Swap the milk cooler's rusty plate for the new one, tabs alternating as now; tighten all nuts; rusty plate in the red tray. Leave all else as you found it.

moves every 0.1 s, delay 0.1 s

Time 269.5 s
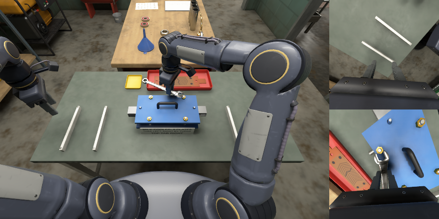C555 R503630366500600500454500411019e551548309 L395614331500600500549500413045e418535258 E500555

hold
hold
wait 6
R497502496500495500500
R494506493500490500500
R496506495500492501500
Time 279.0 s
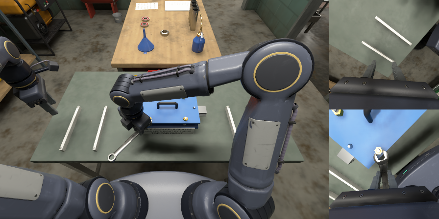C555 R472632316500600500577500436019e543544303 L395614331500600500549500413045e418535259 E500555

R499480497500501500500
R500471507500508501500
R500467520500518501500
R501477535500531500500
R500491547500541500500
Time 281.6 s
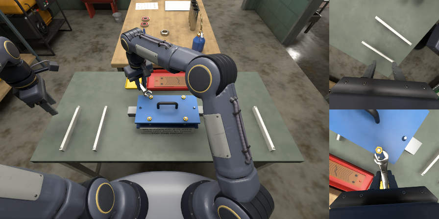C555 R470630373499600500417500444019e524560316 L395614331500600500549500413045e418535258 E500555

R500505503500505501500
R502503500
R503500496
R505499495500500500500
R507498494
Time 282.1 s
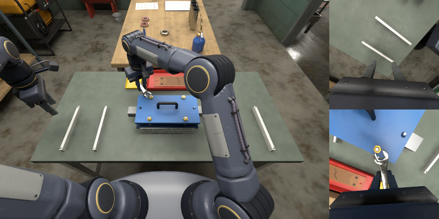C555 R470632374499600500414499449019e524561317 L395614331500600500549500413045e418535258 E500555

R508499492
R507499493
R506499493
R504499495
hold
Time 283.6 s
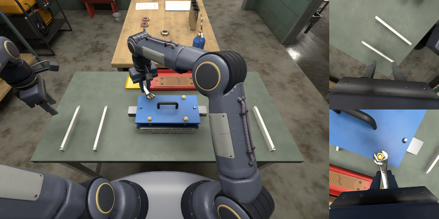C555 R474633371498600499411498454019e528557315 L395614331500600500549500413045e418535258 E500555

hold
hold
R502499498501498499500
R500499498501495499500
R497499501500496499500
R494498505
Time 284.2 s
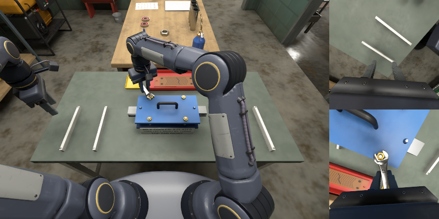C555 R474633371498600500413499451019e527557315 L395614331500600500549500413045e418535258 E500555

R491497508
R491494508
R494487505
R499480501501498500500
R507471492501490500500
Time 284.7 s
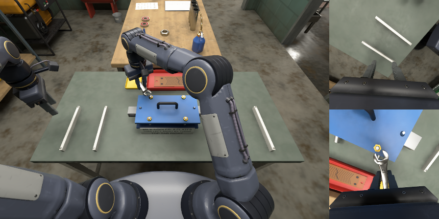C555 R470630375499600499413499450019e523562317 L395614331500600500549500413045e418535258 E500555

R515466483501480499500
R525476472501467499500
R531491464500457499500
R535498460500453500500
R535499459499452500500
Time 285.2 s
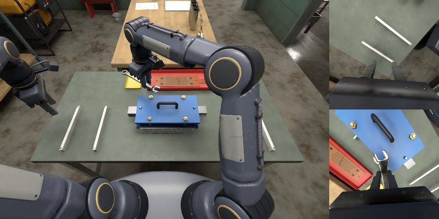C555 R479618364500600501446501416019e535550309 L395614331500600500549500413045e418535258 E500555

R535499459499451500500
R535499459499451500500
R534499460500452500500
R535499459500451500500
R535499459500451499500
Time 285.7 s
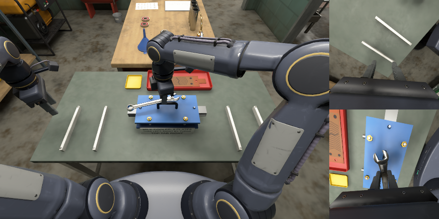C555 R498619342500600501534501406019e558540296 L395614331500600500549500413045e418535259 E500555

R534499460499451499500
R534499460499451500500
R533501461499453500500
R528512466499456500500
R521523475499463500500
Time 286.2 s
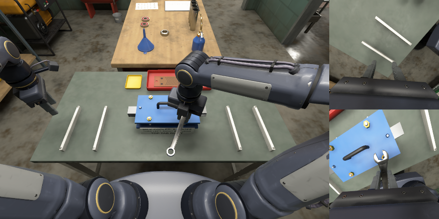C555 R516619321500600501595500470019e574535274 L395614331500600500549500413045e417535259 E500555

R512525487499478500500
R504520495
R500511499500499500500
hold
hold
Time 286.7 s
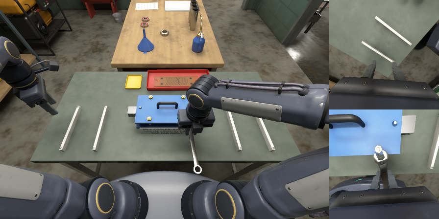C555 R522630314500600500600500505019e576535270 L395614331500600500549500413045e417535259 E500555

hold
hold
hold
R500499499
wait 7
R500503496499503499500
R499507494499506498500
R499507496
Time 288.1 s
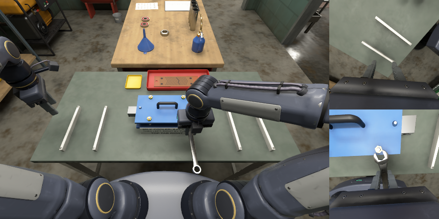C555 R522630314501600500600499503019e576535271 L395614331500600500549500413045e417535259 E500555

R500504499500502500500
R500501503
R499499505
R498499507
R498499510
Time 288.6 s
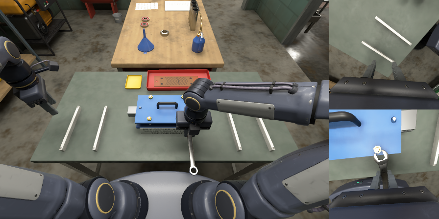C555 R521633314502600499600498499019e575536274 L395614331500600500549500413045e417535259 E500555

R498500508
R499499506
R500499503
hold
hold
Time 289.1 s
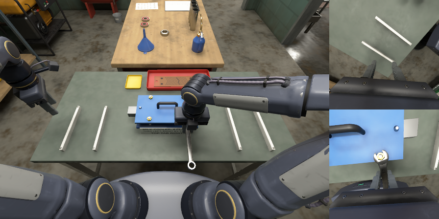C555 R520633318502600499600498499019e574537278 L395614331500600500549500413045e418535259 E500555

R497499500500504499500
R494499500500508499500
R494499500500508500500
R494499500501508501500
R493499500501510501500
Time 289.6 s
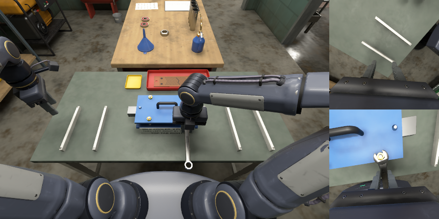C555 R519633318503600499600496493019e573537280 L395613331500600500549500413045e417535259 E500555

R492500501501511502500
R499499499500499500500
hold
R499499499
hold
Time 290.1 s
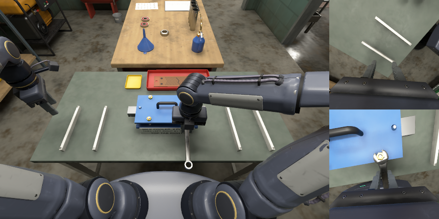C555 R519633318505600499600495492019e573537280 L395614331500600500549500413045e417535259 E500555

hold
R500499500501497502500
R501500499501494504500
R502500495501495503500
R503499490
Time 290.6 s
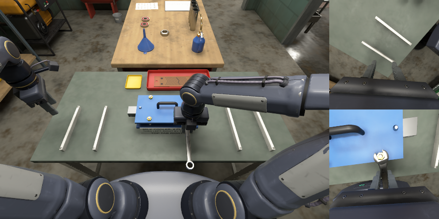C555 R519633318501600500600499497019e574537278 L395614331500600500549500413045e417535259 E500555

R503497486
R503494486
R502488490
R500481494500502501500
R491471496500512501500
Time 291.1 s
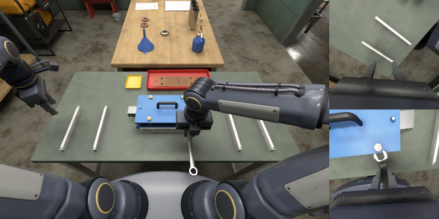C555 R521629312501600500600499498019e575535271 L395614331500600500549500413045e417535259 E500555

R478466495500523502500
R462477493500533501500e488498515
R450491492500541500500e477499532
R443498491499545500500
R444499491500545501500
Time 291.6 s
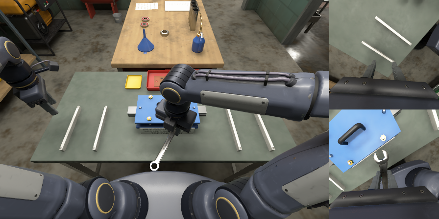C555 R502618309500600500583500444019e570534274 L395614331500600500549500413045e417535259 E500555

R445500491500546501500
R447504491500546501500
R459519493500544501500
R474535496500538501500
R488547498500524501500
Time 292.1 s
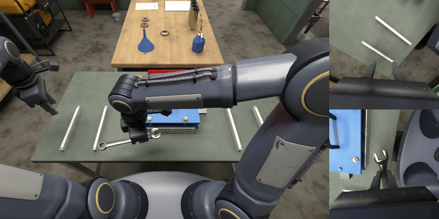C555 R476624305500600500515500401019e549536288 L395614331500600500549500413045e418535259 E500555

R497552499500508501500
R501555499
R502552499
R502539499
R501524499
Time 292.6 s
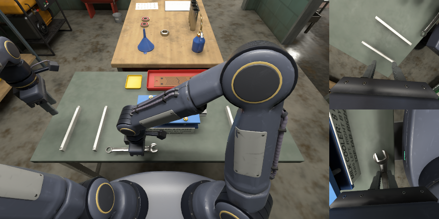C555 R474652305500600500501500400019e533541297 L395614331500600500549500413045e418535259 E500555

R501514499
R501509499500500500515
R501504500
hold
hold
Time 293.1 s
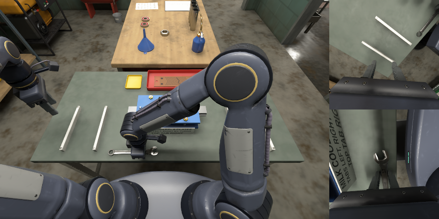C555 R474659305500600500501500400031e528544299 L395614331500600500549500413045e418535259 E500555

R501499499
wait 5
R502500499
hold
hold
R501499499
hold
R501491499
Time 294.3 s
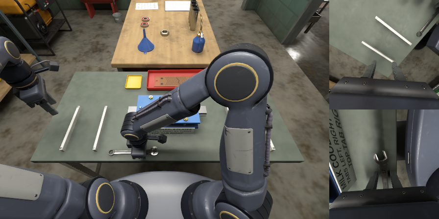C555 R474659305500600500501500400034e529544299 L395614331500600500549500413045e418535259 E500555

R501478499
R501464499
R501454499
R501450499
R500448499
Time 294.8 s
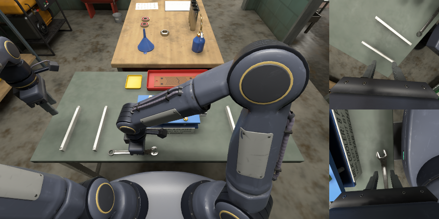C555 R474645305499600500501500400034e537540295 L395614331500600500549500413045e418535259 E500555

R514458502500500500511
R539474507
R557487510
R561491510
R561491510
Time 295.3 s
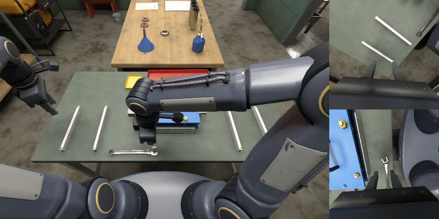C555 R488626308499600500501500400034e556534284 L395614331500600500549500413045e418535259 E500555

R560491511
R562490511
R562490510500500499500
R561490510
R561490511
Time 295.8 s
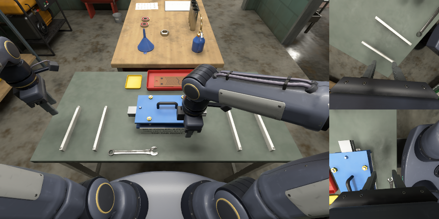C555 R521621314499600500501500400045e574534264 L395614331500600500549500413045e417535259 E500555

R546493508
R524497504
hold
R500499500
hold
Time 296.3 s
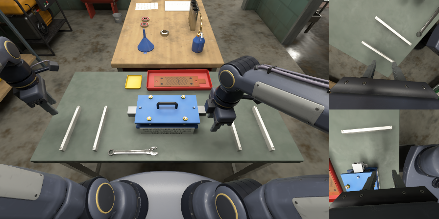C555 R540618318499600500501500400045e577535253 L395614331500600500549500413045e417535259 E500555

hold
hold
hold
hold
hold
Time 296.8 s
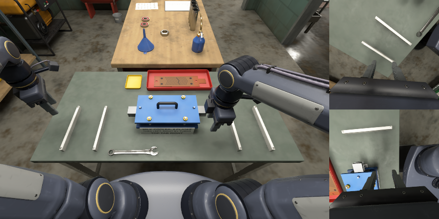C555 R540618318500600500501500400045e577535254 L395614331500600500549500413045e417535259 E500555

hold
hold
hold
hold
hold
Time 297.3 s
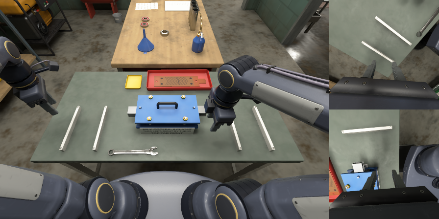C555 R539618318500600500501500400045e577535254 L395614331500600500549500413045e417535259 E500555

done
